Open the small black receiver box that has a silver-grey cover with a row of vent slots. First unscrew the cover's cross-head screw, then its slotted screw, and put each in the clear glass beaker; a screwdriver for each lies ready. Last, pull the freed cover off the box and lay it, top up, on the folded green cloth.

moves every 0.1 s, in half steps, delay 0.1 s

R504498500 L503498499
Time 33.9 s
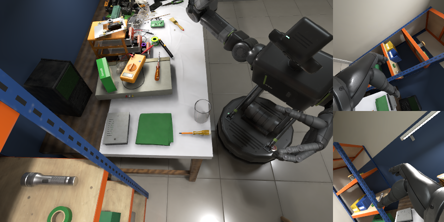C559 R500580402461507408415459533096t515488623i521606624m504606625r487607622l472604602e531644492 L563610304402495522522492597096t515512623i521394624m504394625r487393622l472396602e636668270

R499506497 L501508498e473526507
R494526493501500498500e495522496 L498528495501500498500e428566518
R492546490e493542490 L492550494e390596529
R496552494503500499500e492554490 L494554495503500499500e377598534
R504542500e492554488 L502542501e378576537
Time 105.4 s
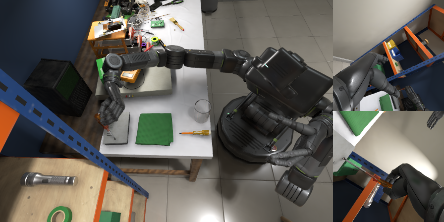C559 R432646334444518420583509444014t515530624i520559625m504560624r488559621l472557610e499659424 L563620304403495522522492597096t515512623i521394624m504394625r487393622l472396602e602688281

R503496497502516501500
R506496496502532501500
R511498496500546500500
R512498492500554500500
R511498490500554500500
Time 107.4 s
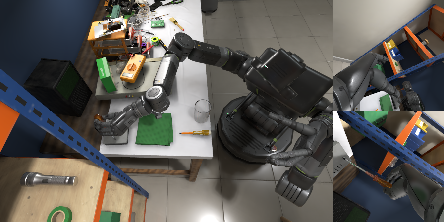C559 R432646332405518525477510403015t515530624i520559625m504560624r488559621l472557610e506639417 L563620304403495522522492597096t515512623i521394624m504394625r487393622l472396602e602688281

R501506512501448498500
R501506516501440498500
R502506514501442498500
R501506512501450498500
R498506510501456498500
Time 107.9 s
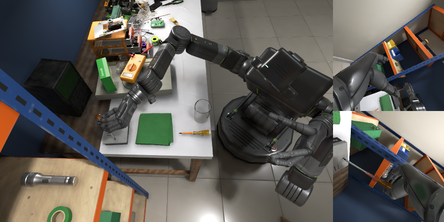C559 R433646332403518484518510402015t514530624i520560625m504560624r488559621l472557610e504642433 L563620304403495522522492597096t515512623i521394624m504394625r487393622l472396602e602688281

R496506509500460500500e486538520
R496506509500460500500e477564512
R498506510501460498500e473574501
R497506512501454498500e476570485
R495506511501446498500
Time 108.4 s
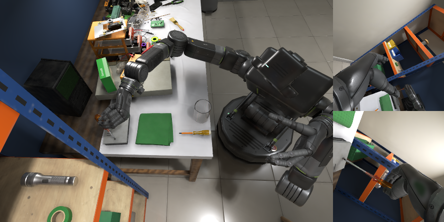C559 R432646333414519453550510414015t514530624i520560625m504560624r488559621l472557610e501652439 L563620304403495522522492597096t515512623i521394624m504394625r487393622l472396602e603688281

R493504510500442500500
R494504508500446500500
R497504507500452500500
R500504504500468500500
hold
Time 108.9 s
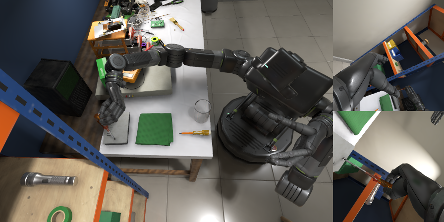C559 R432646334442518421581509442015t514530624i520560625m504560624r488559621l472557610e498659427 L563620304403495522522492597096t515512623i521394624m504394625r487393622l472396602e602688281

hold
Rt505543478r501493497
R502504501
R502502501
R502498501
R503496499502508501500
R506496496502526501500
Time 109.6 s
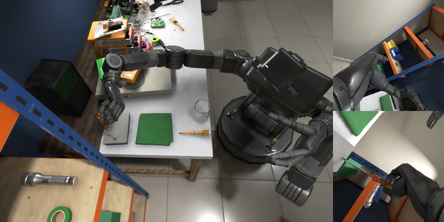C559 R432646334444518419583509444015t515530624i520559625m504560624r488559621l472557610e498659424 L563620304403495522522492597096t515512623i521394624m504394625r487393622l472396602e602688281

R509498495502540501500
R511498494500550500500
R510498492500554500500r500495498
R509498489499552502500
R509498491499546502500
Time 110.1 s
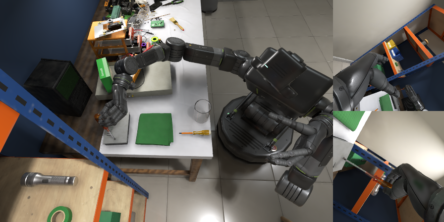C559 R432646333421519442560510421015t515530624i520559625m504560624r488559621l472557610e500657437 L563620304403495522522492597096t515512623i521394624m504394625r487393622l472396602e602688281

R508498493500542500500
R508498493500540500500e519442482
R505498494500540500500e511464472
R504498491498542499500
R501498492498548499500
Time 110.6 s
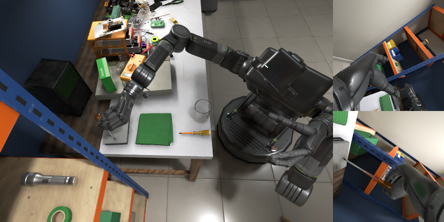C559 R432646332405518474528511405015t515530624i520559625m504560624r487559621l472557610e504643437 L563620304403495522522492597096t515512623i521394624m504394625r487393622l472396602e602688281

R501498489500556500500
R500498487500560500500
R501496489499558502500e508494405
R501496494499540502500e506502433
R503498499
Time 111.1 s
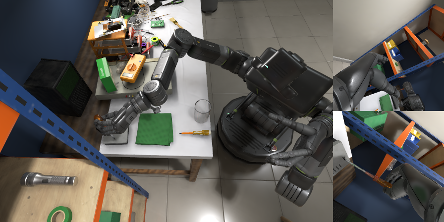C559 R432646331403518518484510402015t515530624i520559625m504560624r487559621l472557610e506638421 L563620304402495522522492597096t515512623i521394624m504394625r487393622l472396602e602688281

R503500503
R503504503500496500500
R502506505500476500500
R503506508501456498500
R502506514501442498500
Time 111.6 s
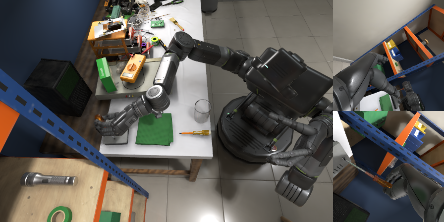C559 R432646331404518520481510402015t515530624i520559625m504560624r487559621l472557610e506639420 L563620304403495522522492597096t515512623i521394624m504394625r487393622l472396602e602688281

R502506514501440498500e487530573
R500506513501446498500
R499506511501454498500
R499506508501460498500
R497506507500460500500
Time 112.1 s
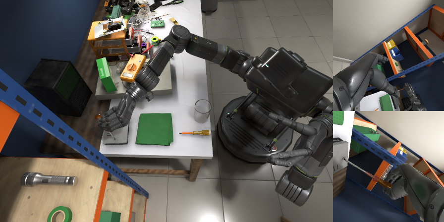C559 R432646332405518477526510404015t514530624i520560625m504560624r487559621l472557610e504644436 L563620304403495522522492597096t515512623i521394624m504394625r487393622l472396602e602688281

R496506509500460500500e477566507
R495506511501458498500e474574495
R494506513501452498500 Le504504495
R495506511501444498500
R495504511500442500500
